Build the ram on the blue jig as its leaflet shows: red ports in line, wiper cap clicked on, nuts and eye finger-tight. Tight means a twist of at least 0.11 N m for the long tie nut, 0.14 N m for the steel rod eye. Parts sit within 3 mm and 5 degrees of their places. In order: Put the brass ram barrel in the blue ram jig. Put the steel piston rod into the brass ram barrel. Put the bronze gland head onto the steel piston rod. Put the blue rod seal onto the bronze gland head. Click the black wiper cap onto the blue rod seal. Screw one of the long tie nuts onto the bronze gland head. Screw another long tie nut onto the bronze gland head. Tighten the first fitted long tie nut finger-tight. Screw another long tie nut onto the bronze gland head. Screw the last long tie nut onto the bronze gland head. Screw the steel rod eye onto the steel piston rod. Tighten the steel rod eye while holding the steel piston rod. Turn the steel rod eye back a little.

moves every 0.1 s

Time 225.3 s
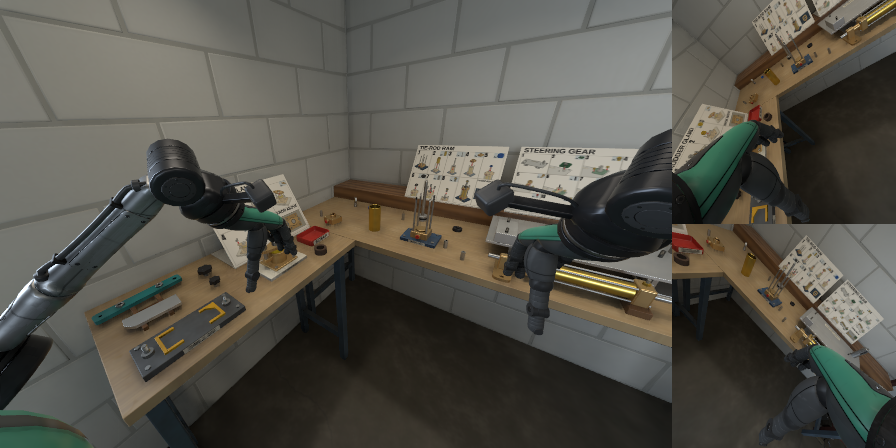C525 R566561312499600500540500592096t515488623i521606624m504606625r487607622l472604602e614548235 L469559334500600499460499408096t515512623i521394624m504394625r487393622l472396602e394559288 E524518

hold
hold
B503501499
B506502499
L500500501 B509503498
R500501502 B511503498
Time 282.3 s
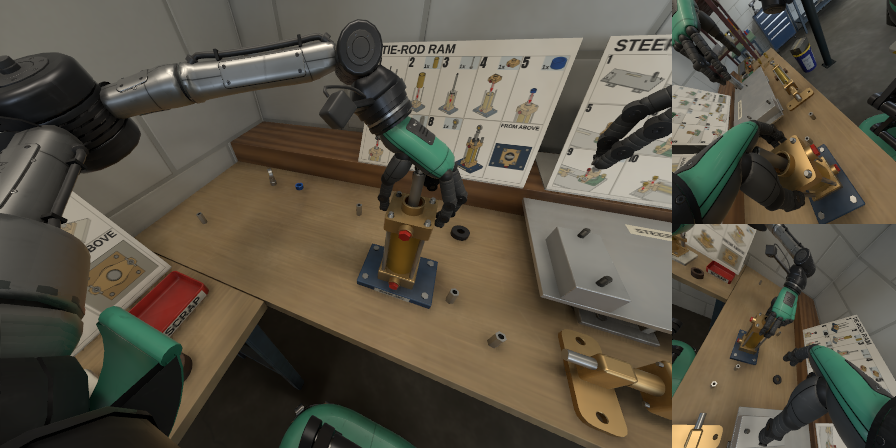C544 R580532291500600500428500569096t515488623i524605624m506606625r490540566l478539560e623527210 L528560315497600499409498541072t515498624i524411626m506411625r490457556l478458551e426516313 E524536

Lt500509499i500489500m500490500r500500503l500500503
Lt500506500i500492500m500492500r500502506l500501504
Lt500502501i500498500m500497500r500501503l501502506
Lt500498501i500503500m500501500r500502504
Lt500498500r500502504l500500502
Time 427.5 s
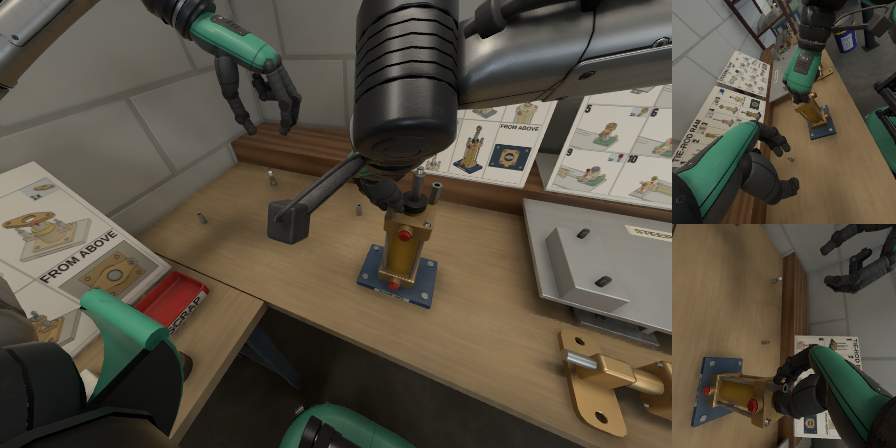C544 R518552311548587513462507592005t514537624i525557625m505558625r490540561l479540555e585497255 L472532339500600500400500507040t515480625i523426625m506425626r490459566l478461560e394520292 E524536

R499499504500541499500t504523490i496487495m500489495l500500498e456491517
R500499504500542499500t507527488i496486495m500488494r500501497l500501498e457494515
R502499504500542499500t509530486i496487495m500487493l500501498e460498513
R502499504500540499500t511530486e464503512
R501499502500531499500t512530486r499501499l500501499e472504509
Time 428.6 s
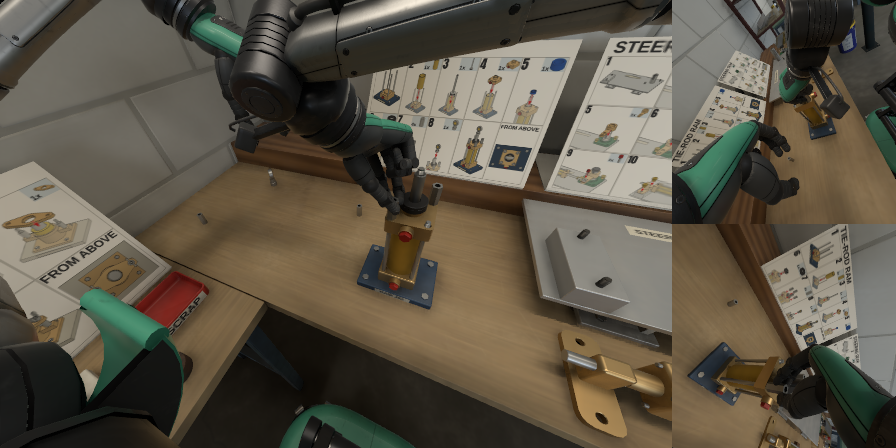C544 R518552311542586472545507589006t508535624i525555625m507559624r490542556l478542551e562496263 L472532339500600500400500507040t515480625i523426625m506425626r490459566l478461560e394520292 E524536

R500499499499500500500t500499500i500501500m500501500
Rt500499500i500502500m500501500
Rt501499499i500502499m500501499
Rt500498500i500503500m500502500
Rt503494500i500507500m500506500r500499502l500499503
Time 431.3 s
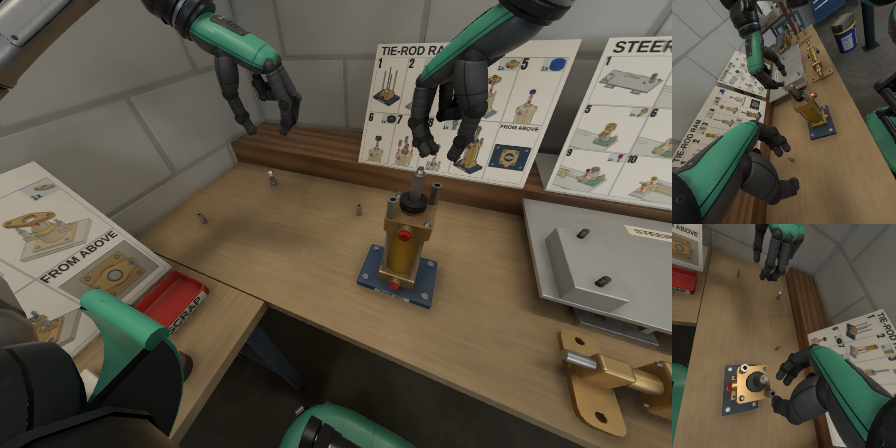C544 R534536317505598480445519581022t515528624i524565625m506565626r490540566l478539559e601512250 L472532339500600500400500506040t515480625i523426625m506425626r490459566l478461560e394520292 E524536

R510516504495473517500
R508519503496473517500
R505521502496476516500
R503523501497480514500e497524506
R501523500497486509500
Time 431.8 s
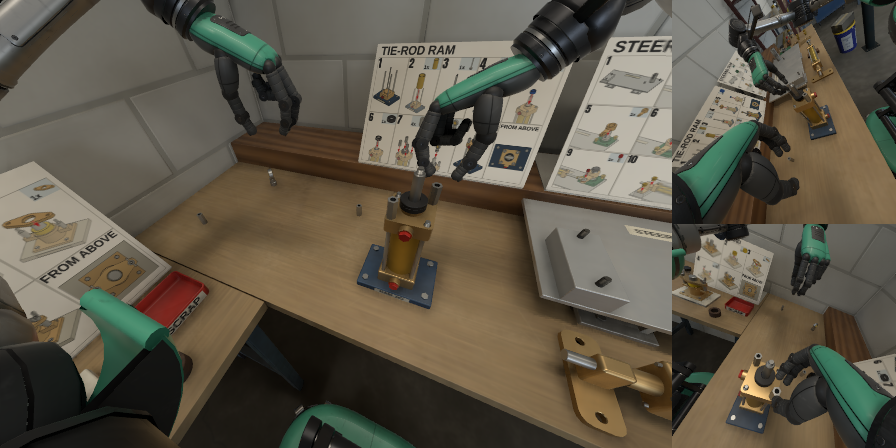C544 R537545318487595471413503549022t515528624i524565625m506565626r490540566l478539559e601528253 L472532339500600500400500506040t515480625i523426625m506425626r490459566l478461560e394520292 E524536

R500520500
R499514500
R500506499500500500500
R500501499
hold
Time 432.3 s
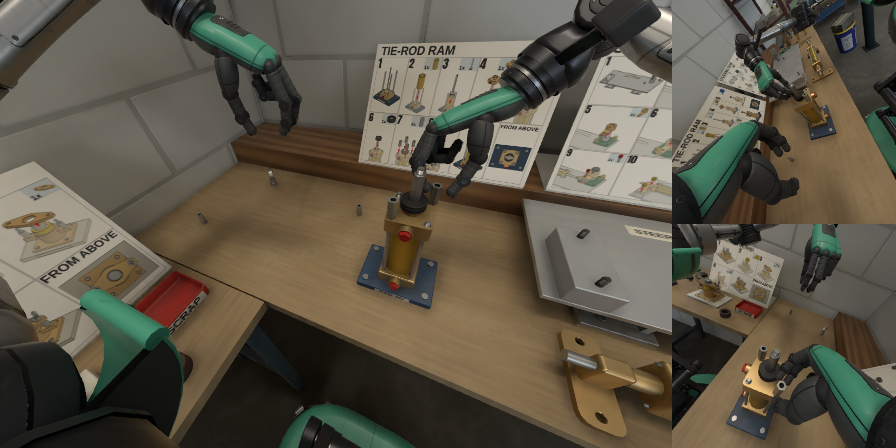C544 R537551318485594469410500543022t515528624i524565625m506565626r490540566l478539559e601532253 L472532339500600500400500507040t515480625i523426625m506425626r490459566l478461560e394520292 E524536

hold
R499500500500493500500
R498500501500487500500t500502501i500498501m500496500
R498500501500486499500t500504500i500496500m500494499
R499500500500488499500t501505500i500496500m500494499
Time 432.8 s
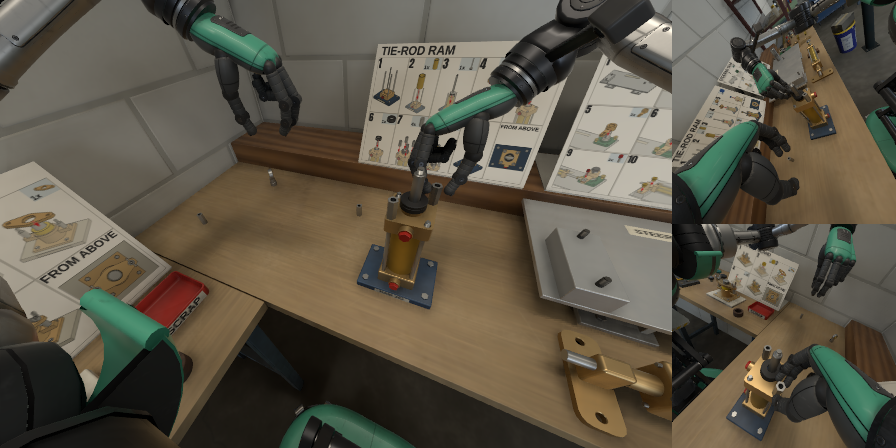C544 R536551319490594467404500529015t515531624i524562625m506561625r490540566l478539559e598531257 L472532339500600500400500507040t515480625i523426625m506425626r490459566l478461560e394520292 E524536

R500500499500492500500t500505500i500495500m500495500
R500499499500498500500t500504500i500496500m500496500
R501499499500513500500t500504500i500495500m500501500
R502500499500530500500t500501499i500499499m500499499e528500475
R503500497500545500500t502514495i499494498m499493497r500500499l501500499
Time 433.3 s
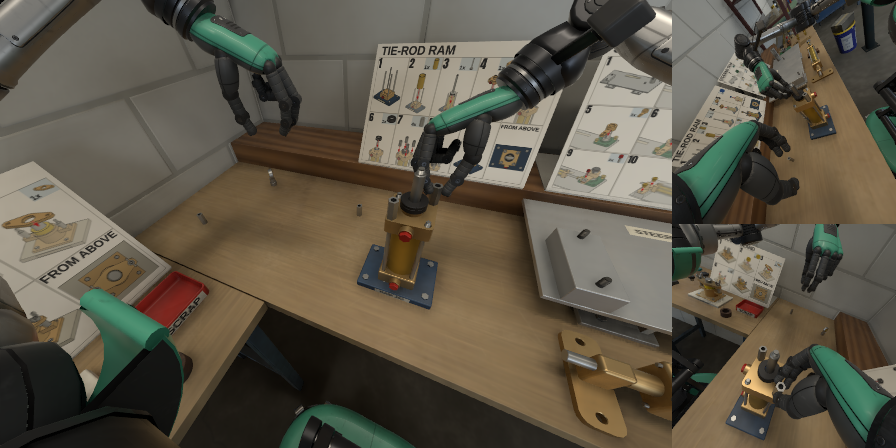C544 R536551319484594470413501549009t514534624i524559625m506558625r490540566l478539559e601532254 L472532339500600500400500507040t515480625i523426625m506425626r490459566l478461560e394520292 E524536

R503500496501554500500t504527489i498488495m499487494r500500497l501500497
R502499496501556500500t506533484i497483493m499484492
R500499496501554501500m499483491r500500497l501500497e522481466
R499499496500552501500t507530485r500500497e512476477
R498499496500552501500m498482490l500500498e503478490
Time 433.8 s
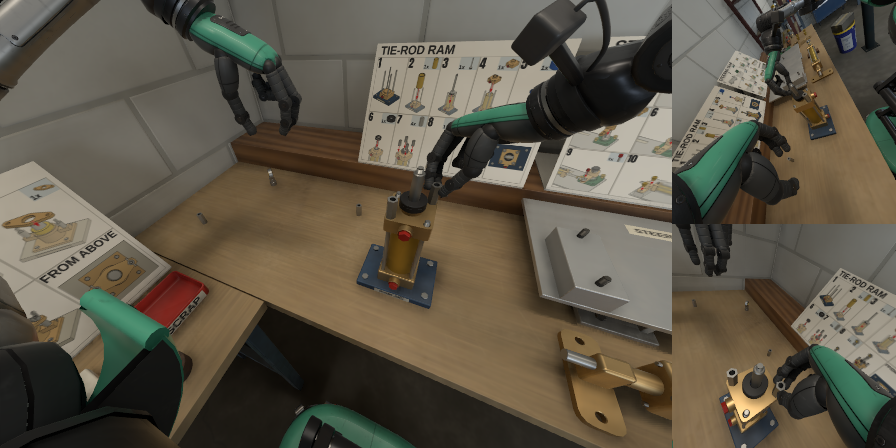C544 R537551318466594496489501599003t510539622i525557625m507558625r490540561l479539555e614525236 L472532339500600500400500506040t515480625i523426625m506425626r490459566l478461560e394520292 E524536

R497499496500553500500t511528486m498481490r500500497l500500498e494486507
R497499497500556500500e484487523
R497499498500555501500t509518493i496490496m500487494
R497499499500545500500t502504499i499498499m501497499r500500501l500500501
R497499500500531499500t500499500i500501500m501501500
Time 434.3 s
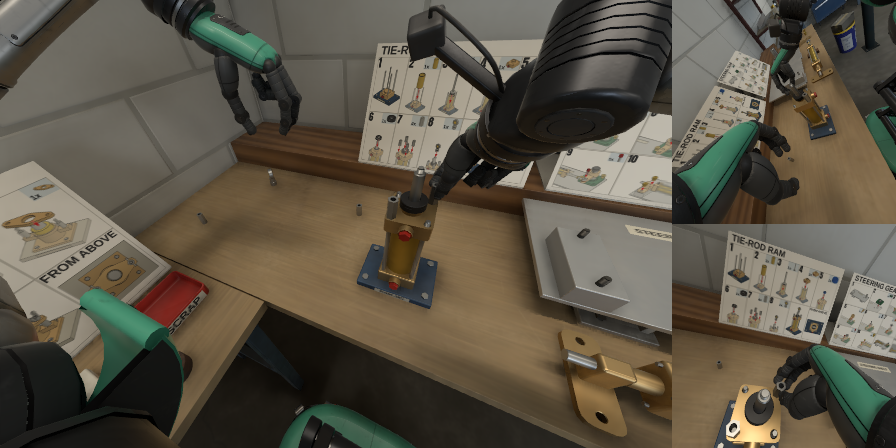C544 R536551317475594524569500573003t507539622i525557625m506558626r491540560l479539554e607517245 L472532339500600500400500506040t515480625i523426625m506425626r490459566l478461560e394520292 E524536

R499499500500516499500t501498500i501501500m500502500
R500499501500506500500t502498501i500502500m500502500
R500499501t503497500i500502499m500502499
Rt503497500i500503499m500503499
Rt503497500i500503500
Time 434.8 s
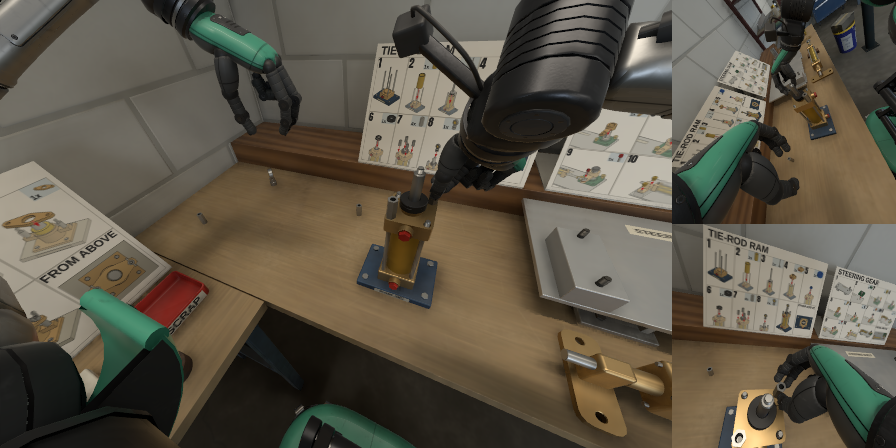C544 R536551318477594526575500566012t509535622i526561624m506562625r491540560l479539555e603516249 L472532339500600500400500507040t515480625i523426625m506425626r490459566l478461560e394520292 E524536

R500500500499494500500
R500501500500483500500t501500500i500500501e511502487
R502501501500472500500t502499501i499500501r500500502l500500502
R502500501500463500500t503498501i499500500r500501504l500500503
R502499501500458500500t504498502i499501500l500500504
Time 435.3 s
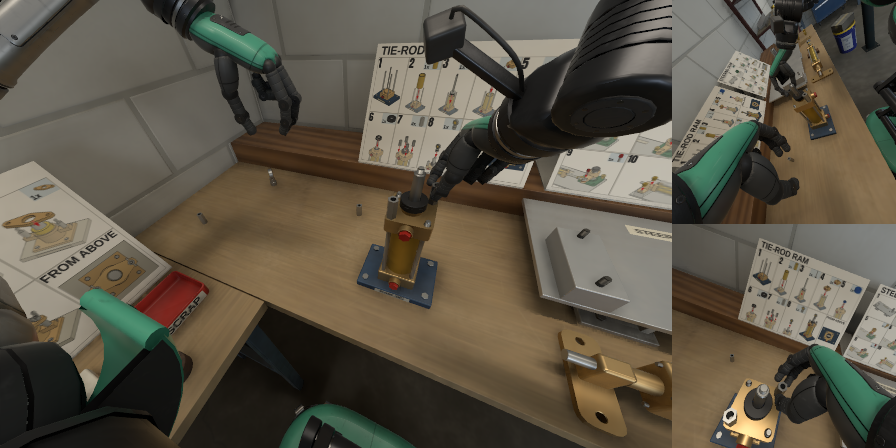C544 R536552318469594513541501591015t512532623i525562625m506563625r491540563l478539557e610519242 L472532339500600500400500506040t515480625i523426625m506425626r490459566l478461560e394520292 E524536

R502499502500456500500r500500502l500500502
R502500503501456500500r500500502l500500502
R501500503501457500500
R501499502501460500500t501505500i499495500m501496500e499512503
R500499502500468501500t501506500
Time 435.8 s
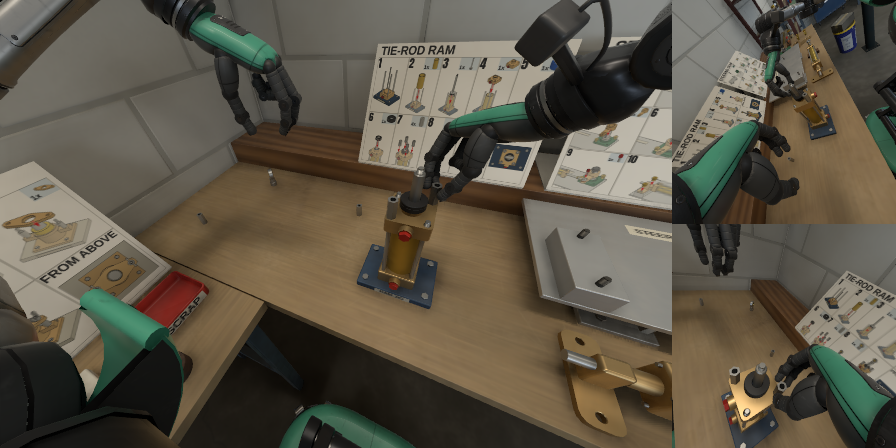C544 R536551318468594490470500595012t514534625i524560626m506561625r491540565l478539559e614528237 L472532339500600500400500507040t515480625i523426625m506425626r490459566l478461560e394520292 E524536

R500500501500478501500t501506500i500495500m500496501
R499500500500489500500t501505498i500498499m500499499
R500500500500496500500t502518493i499493497m499493496r499500499l501500498
Rt503529486i497487494m499487493r499500497
Rt504533483i497485493m499485492r500500497l501500497
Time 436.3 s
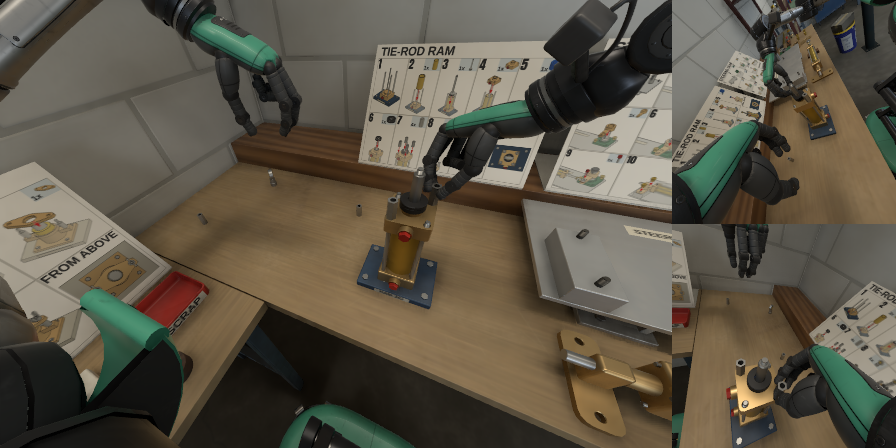C544 R536552318470594485456500590005t516538624i524557625m506559624r490540563l479539558e613530239 L472532339500600500400500507040t515480625i523426625m506425626r490459566l478461560e394520292 E524536

Rt503532484i497485494r500500497
R500499500500505500500r500500497l501501497
R500499500500517500500r500500497
R500499499500528500500t503531484i497487494r500500497l500500498
R500499498500537500500r500501497l500500498
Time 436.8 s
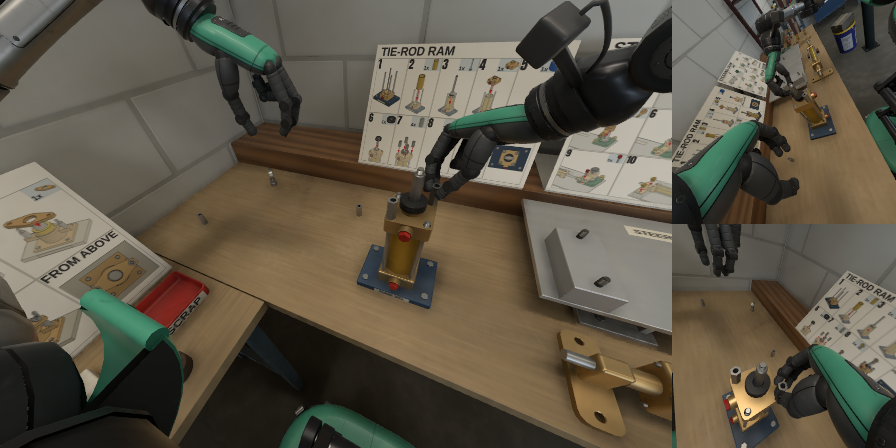C544 R536552318467594493481500598004t513538623i524555624m506560624r490540559l479540554e614528237 L472532339500600500400500507040t515480625i523426625m506425626r490459566l478461560e394520292 E524536

R500499498500541500500e500481497
R500500499500542500500t507530485m499483492r500501498l500501498
R500500499500542500500
R500499499500541500500t510529486m500481491r500501499l500501499
R501499500500533500500e483485520
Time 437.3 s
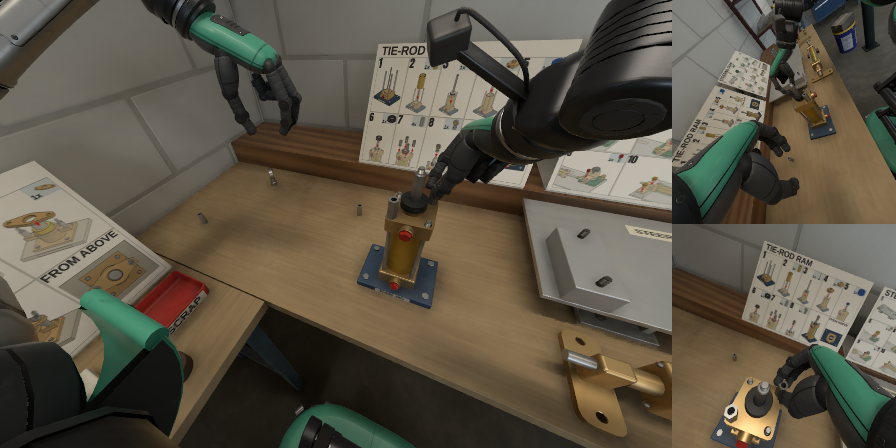C544 R536552317471594517551500586003t510540622i524555624m507561625r490542557l478541551e611519241 L472532339500600500400500507040t515480625i523426625m506425626r490459566l478461560e394520292 E524536

R501499501500518500500
Rt512528486m497480490r499501499l500501499
R502499501
hold
Rt507516494i498493498m504490495
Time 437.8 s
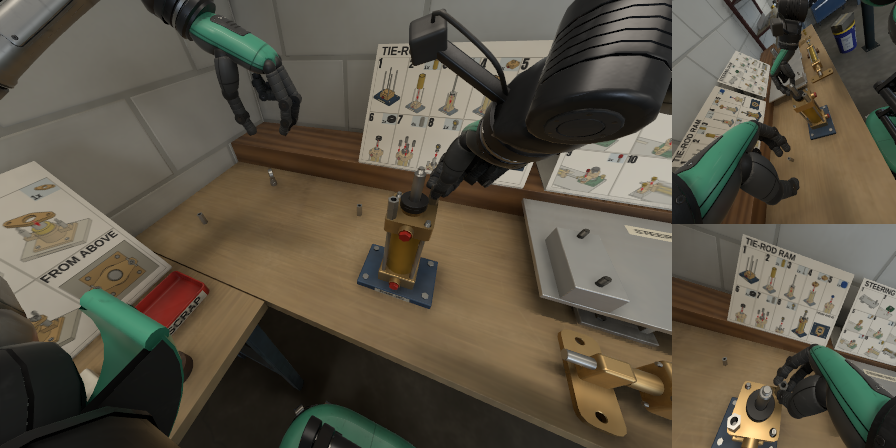C544 R536552317473594520558500581001t511540623i525555624m500557624r490543556l478542551e608517244 L472532339500600500400500507040t515480625i523426625m506425626r490459566l478461560e394520292 E524536

Rt499502499i500499499m503501500
Rt498499500i500500499m502505502
Rt499499500i499501499m501505501
Rt500499500i499502500m501505501
Rt500499499i500503500m501504500
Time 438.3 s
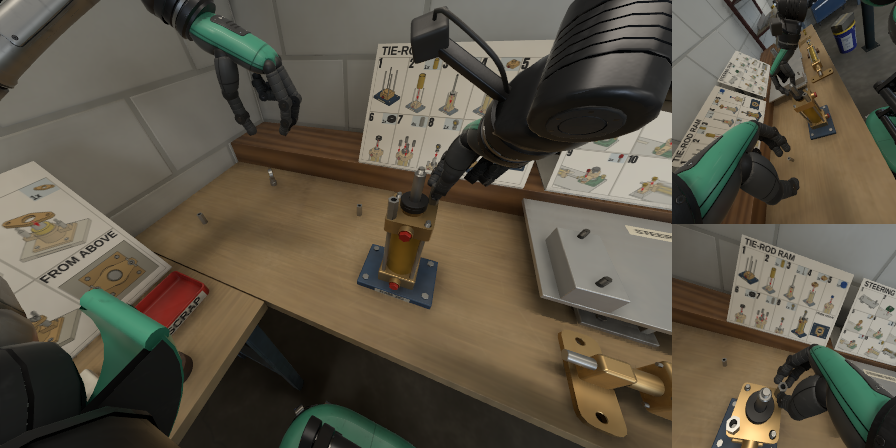C544 R536551318473594520559500581010t509536623i525558624m503563626r490543556l478542551e608517244 L472532339500600500400500507040t515480625i523426625m506425626r490459566l478461560e394520292 E524536

Rt502494500i500505501m501504500r500499504l500500502
Rt505493501i500506501m502501500l501498505
Ri499505501m502499500r500498507l501497505
Rt503498501l500499503
Rt503499501r500501503l500500503
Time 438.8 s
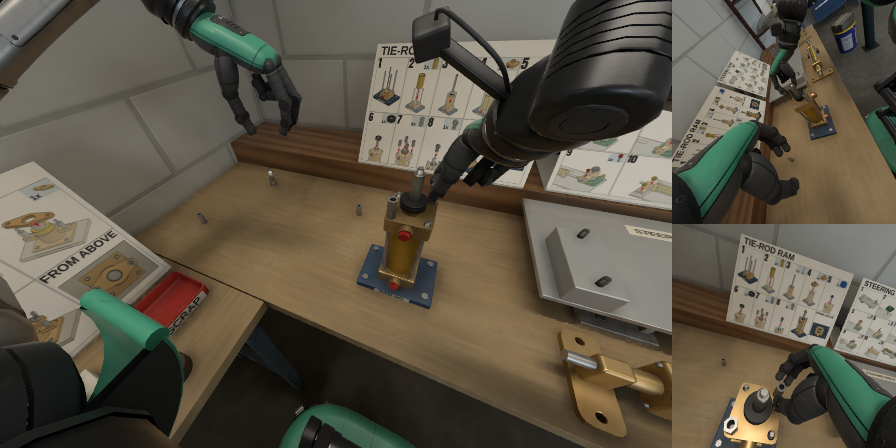C544 R536551318473594520559500581019t513530624i524564625m506564626r490541563l478540557e608517244 L472532339500600500400500506040t515480625i523426625m506425626r490459566l478461560e394520292 E524536

Rr500500502
Rt504499501r500500502
Rt504498501l501500501
Rr500500501
R499500500500495500500t504498500l500500501
R499500501500484500500t505497500l500499501
R500500501500472500500
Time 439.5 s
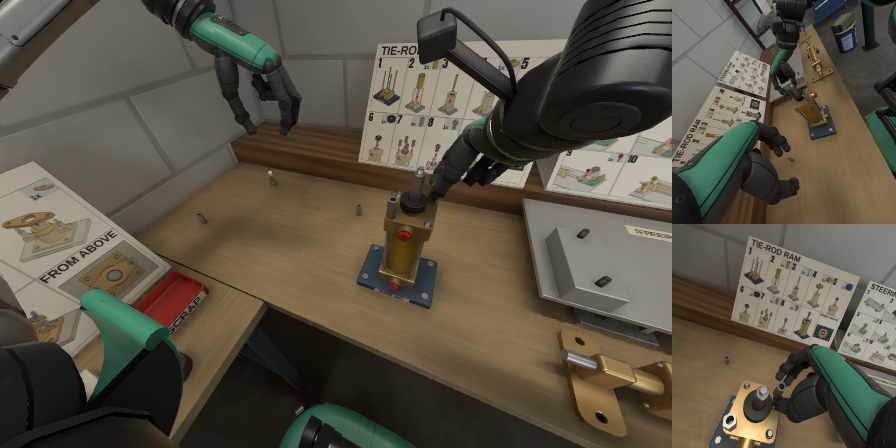C544 R536552318471594517551500586018t514531624i524564625m506564626r490541566l478540559e609518242 L472532339500600500400500507040t515480625i523426625m506425626r490459566l478461560e394520292 E524536

R501500501500463500500e515513480
R501499501500459500500
R501499502500458500500t500499501
R501500503500457501500t498501500
R501500504500457501500t497502500
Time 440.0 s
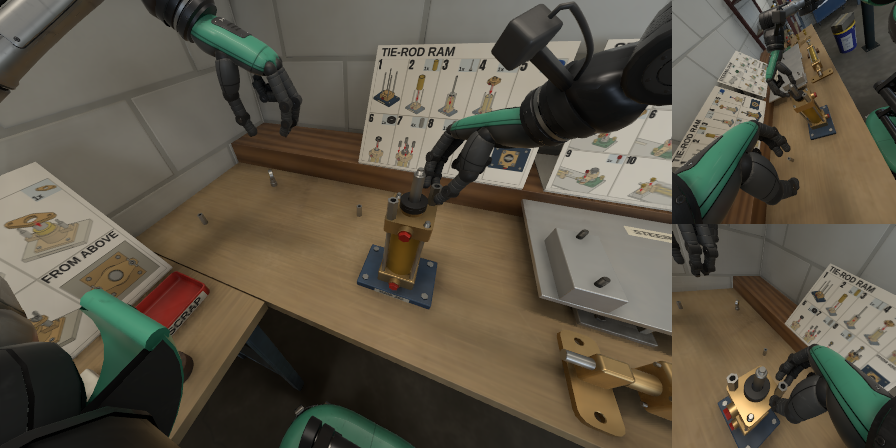C544 R536552318467594494483501599021t517528625i524565625m506564626r490540566l478539559e614526237 L472532339500600500400500507040t515480625i523426625m506425626r490459566l478461560e394520292 E524536

R500500503500457500500
R499500502500457500500
R499500502500460500500t500505500i500496500m500495500
R499500501500468500500t500505500
R499499501500479500500t500505500i500496500m500494500
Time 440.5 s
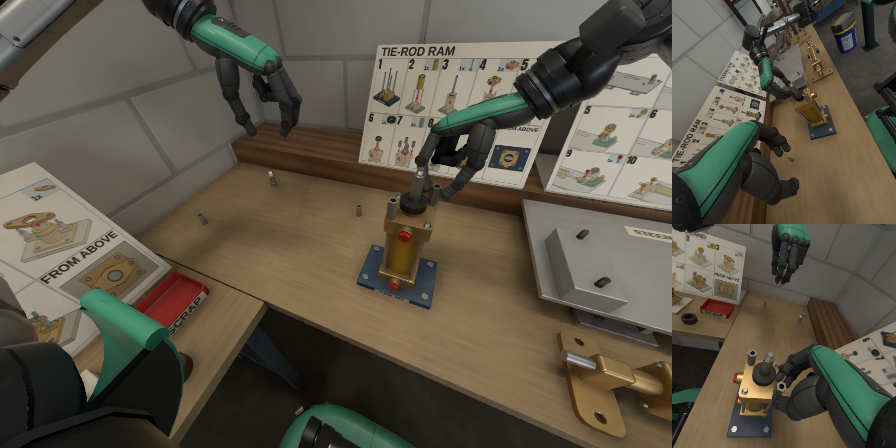C544 R536551318478594474424500565013t515533625i524562625m506561626r490540566l478539559e607533248 L472532339500600500400500506040t515480625i523426625m506425626r490459566l478461560e394520292 E524536

R499500500500489500500t500505500i500496500m500494500
Rt500501499i500496500m500500499
R500500499500499500500t500500499i500495500
Ri500495500
Rt500506499i499499499m500496499
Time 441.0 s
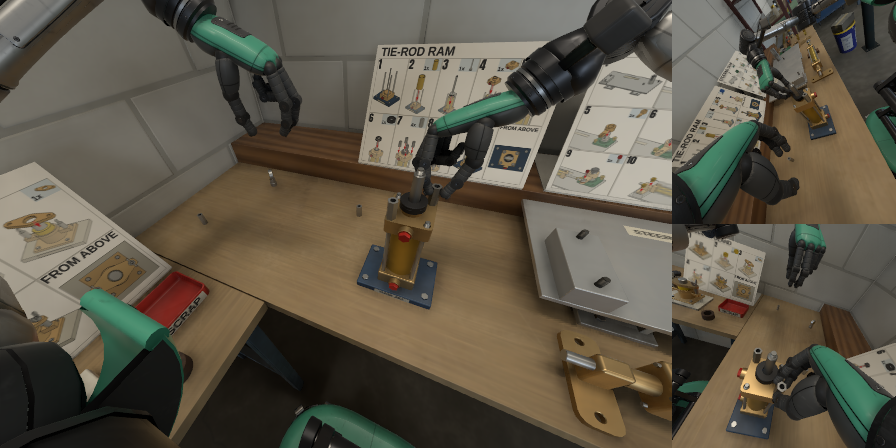C544 R536551318481594472418500557010t515534624i524556626m506560625r490540566l478539559e604533250 L472532339500600500400500507040t515480625i523426625m506425626r490459566l478461560e394520292 E524536

R500500499500505500500t501518495i498494497m500491497r500500498l501501498e505496495
R501500499500517500500t502523491i497491495m500488495r500500497e513494485
R502499498501528500500i498491496r500500497l501500497
R502499498501537500500m499488495r500500497l500500498
R501499498500541500500t504521491m499487494r500500497l500500498
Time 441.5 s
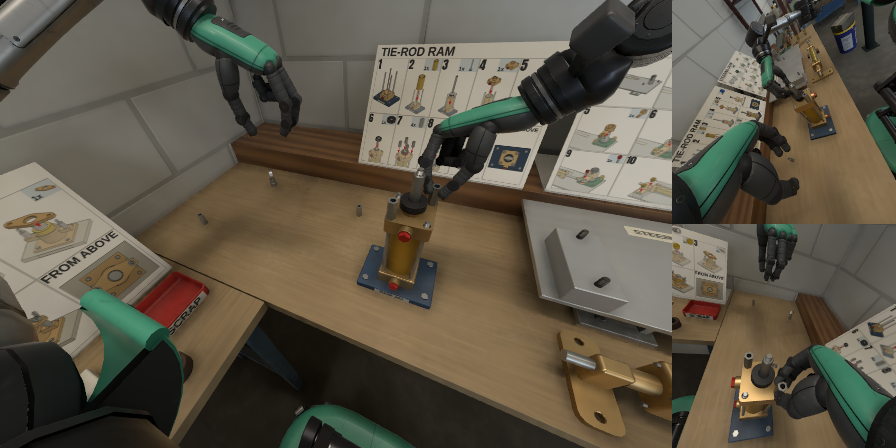C544 R536552318473594480441500581005t513537623i524556624m506559625r490540562l479540556e611531242 L472532339500600500400500507040t515480625i523426625m506425626r490459566l478461560e394520292 E524536

R501499498500542501500t505521492i498491497m499486494r500500497l500500498
R501499498500541501500t507522491i498490496m499485493r500501497l501501498
R500499498500540501500t508523491m499484492l501501498e502479492
R500499499500533501500t509524490r500501497l500501498
R501499500500518500500t510526488i497490495m499482490l500500498
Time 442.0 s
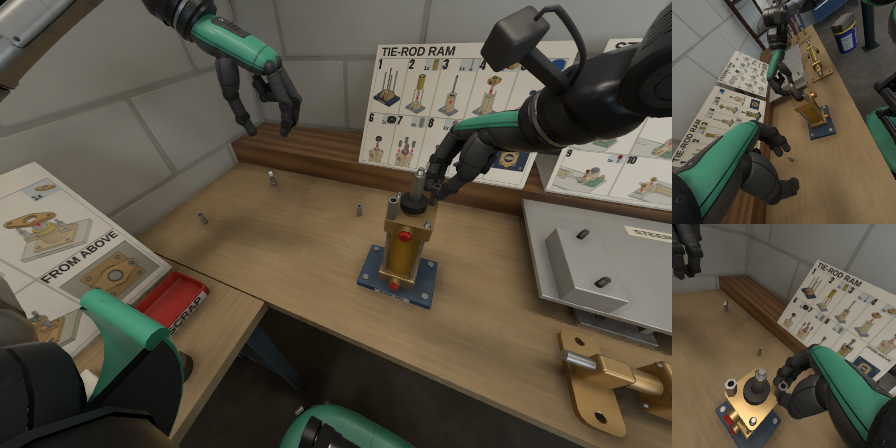C544 R536552318466594502506500600004t510538623i525554624m506560626r490541558l479541553e615522235 L472532339500600500400500507040t515480625i523426625m506425626r490459566l478461560e394520292 E524536

R501499501500506500500t512527488i496489495m499481490r500501498l500501498
Rl500501499
Rr500501499
Rt507516495i498492497m496488495
Rt499502499i500497499m498498499r500499500
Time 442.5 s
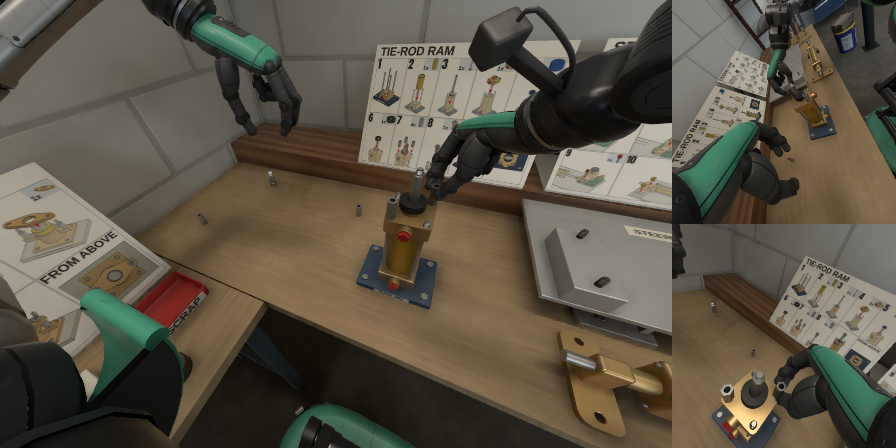C544 R536552318466594504511500599006t512537624i524557625m509559626r490542556l478542551e614522236 L472532339500600500400500507040t515480625i523426625m506425626r490459566l478461560e394520292 E524536

Rt498500499i501499499m499502500l500499500
Rt499500499i500500499m499503500
Rt500500499i500500499m499503500
Rt500499500i500501500m500503500
Rt502495500i500505500m500504500r500499502l501499503
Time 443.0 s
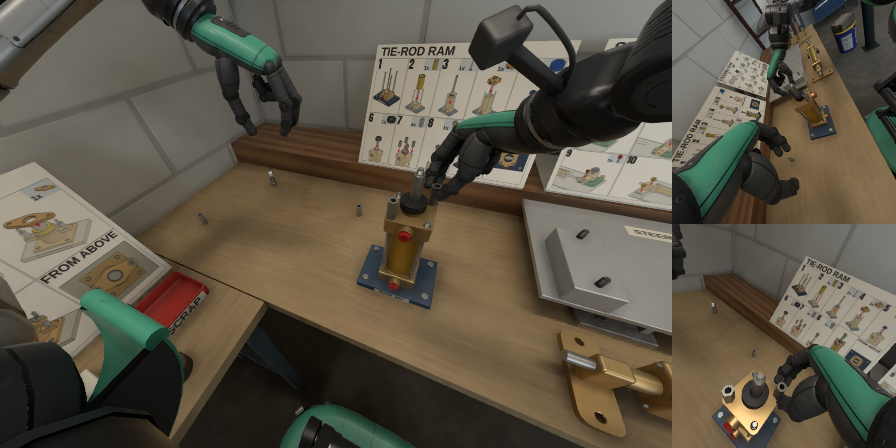C544 R536552318466594504511500599011t509534623i525558625m508563626r490541556l478541551e614522236 L472532339500600500400500507040t515480625i523426625m506425626r490459566l478461560e394520292 E524536

Rt505494501i500507501m499502500r500500504
Rt504496501i499505501r500499505l501499506
Rt503499501
Rr499501504l500499504
Rr499501503l500500502
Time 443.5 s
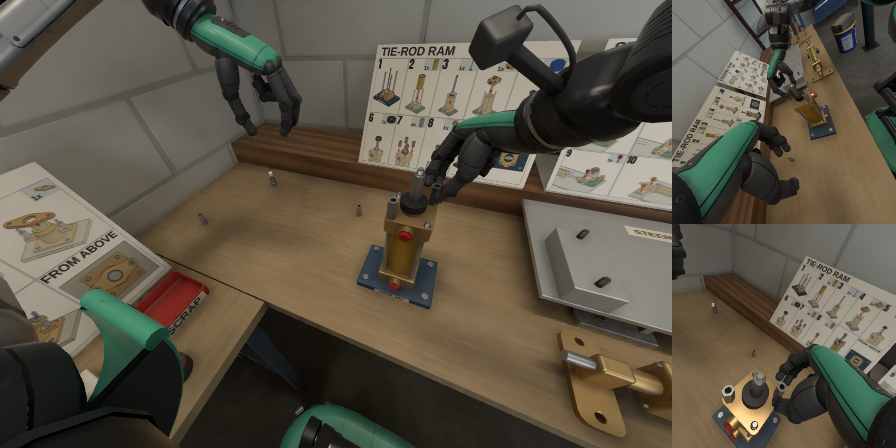C544 R536552318466594504511500599020t514529624i524564626m507565626r490540562l479539558e614522236 L472532339500600500400500507040t515480625i523426625m506425626r490459566l478461560e394520292 E524536

Rr500500503l500500502
Rr500500502
hold
R500500500500495500500r500500501
R501500500499483500500
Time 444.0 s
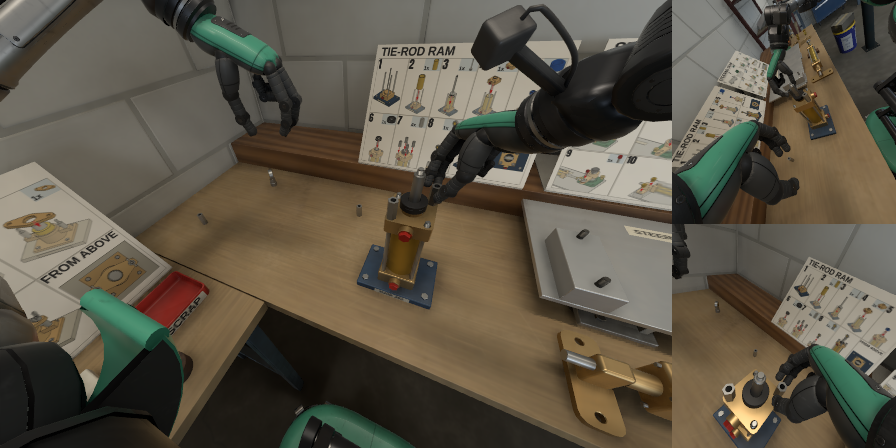C544 R536552318466594502506500600020t515530624i524564626m507565626r490541566l478539560e614522236 L472532339500600500400500507040t515480625i523426625m506425626r490459566l478461560e394520292 E524536

R501500501499470500500
R501500502500461500500
R500500503500456500500
R500500503500454500500
R498500503500453500500
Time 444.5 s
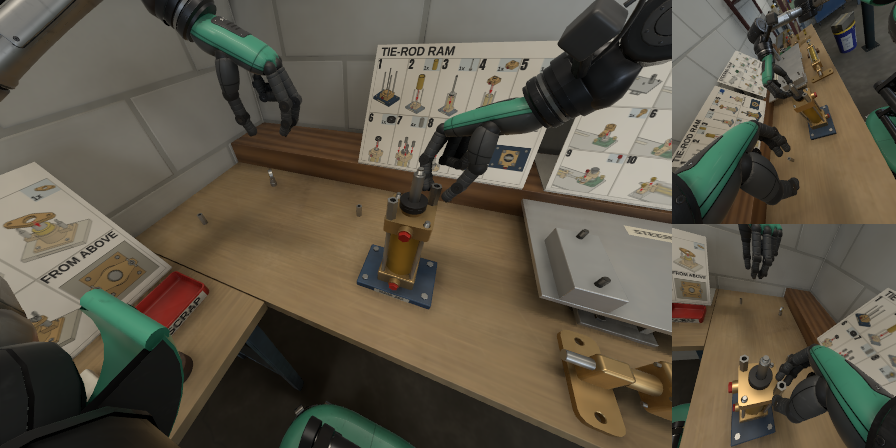C544 R537551318473594478439501579020t515530624i524564626m507565626r490540566l479539560e611530241 L472532339500600500400500507040t515480625i523426625m506425626r490459566l478461560e394520292 E524536

R498500502501453500500
R498500502501458500500t500505500i500494500m500494500e471502533
R497500500500466500500
R497499498500477500500t500505500i501494500m500494499
R499499498500488499500t500504500i500500499m500494500
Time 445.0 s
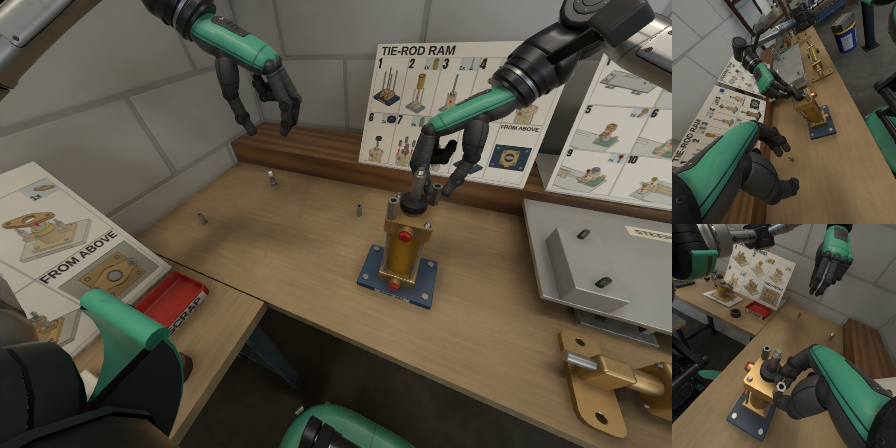C544 R536551318489594468405499532010t514534625i524559626m507558626r490540566l479539560e599532256 L472532339500600500400500507040t515480625i523426625m506425626r490459566l478461560e394520292 E524536

R500500499500495499500t501500500i500499500m500499500
Rt502509497i499494498m499496498r500500499l500500499
Rt503517494i498489497m499492495r500500497l501500497
R501500499t503521492i498489496m499490495
R501500499500506500500t502516494i498492497m500492496r500500497l501501497
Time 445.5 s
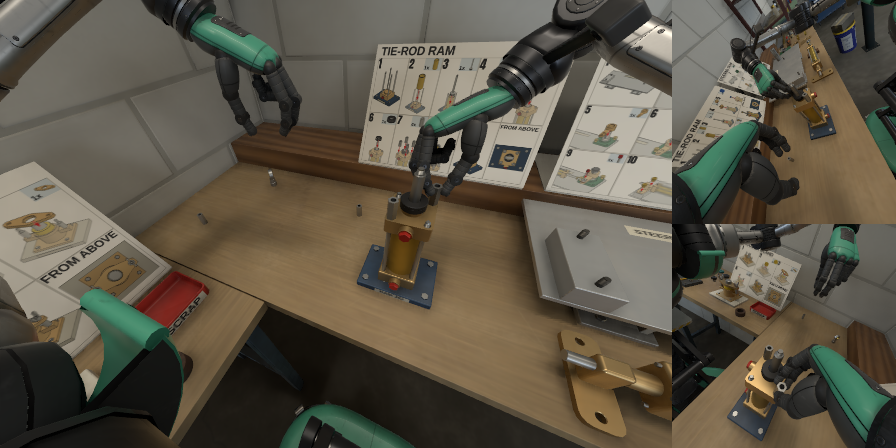C544 R536551318490594467405500530006t514536624i524557625m506558625r490540563l479539557e597531257 L472532339500600500400500507040t515480625i523426625m506425626r490459566l478461560e394520292 E524536

R502500499500517500500m500491496r500500497
R502500499500529500500r500500497l500500498
R503500498500537500500t504516494i498492497r500500497l500500498e530496469
R503500498501541500500t505518493i498490496m499489494l500500498
R502500498501542500500t507520492i498489496m499487493r500501497l500501498
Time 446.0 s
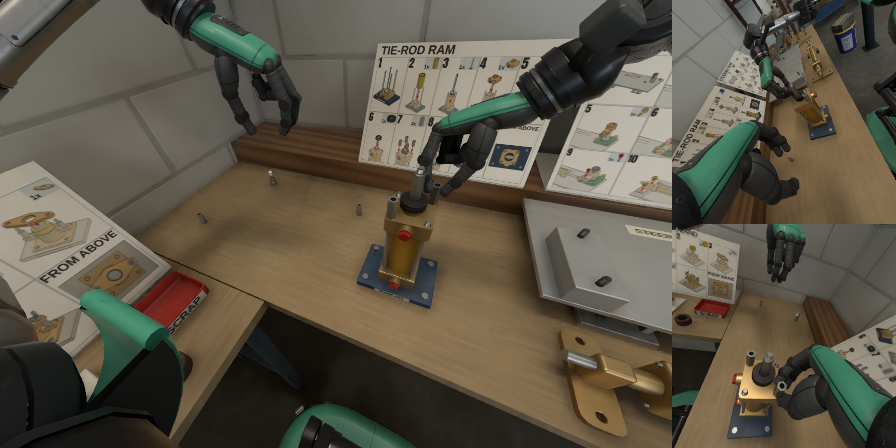C544 R536551318475594478435500576005t510537623i524557625m506559626r490540559l479540554e609530245 L472532339500600500400500506040t515480625i523426625m506425626r490459566l478461560e394520292 E524536

R501499497500542500500t508520492i498488495m499486493l500501498
R501499497500540501500t510520492l500501498
R500499498500532501500t511519493r500501499e508485484
R500499499501518501500
R500499500500506500500t513519493r499501499l500501499
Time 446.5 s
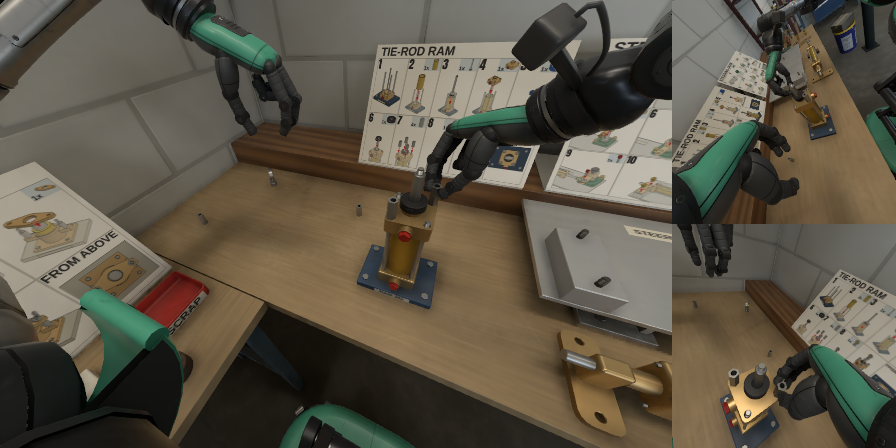C544 R536552318466594494481499598004t509538622i524555625m506559626r490542557l478541551e615525235 L472532339500600500400500507040t515480625i523426625m506425626r490459566l478461560e394520292 E524536

hold
Rt514519493m499485492r500501499
Rt507511496i498495498m500491496
Rt497502499i500499500m500499500r500500501
Rt496500499i500501500m500501500r500499501
Rt497499500i500502500m500502500
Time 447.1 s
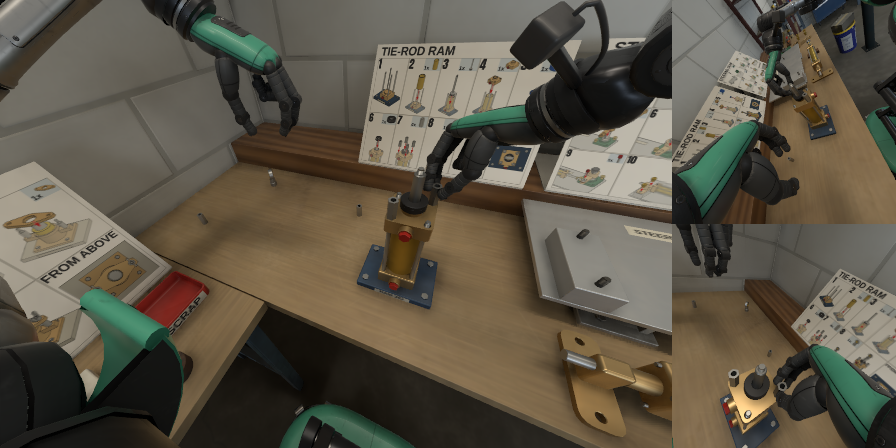C544 R536551318467594494481500598007t510536623i525556625m506560626r490542557l478542551e615525235 L472532339500600500400500507040t515480625i523426625m506425626r490459566l478461560e394520292 E524536

Rt499499500i500502500m500502500
Rt499498500i500503500m500502500
Rt502495500i500506500m500504500r500500502l500499501
Rt504495501i499507500r500499504l501498505
Rt505497501i499504500m500501499l501497505
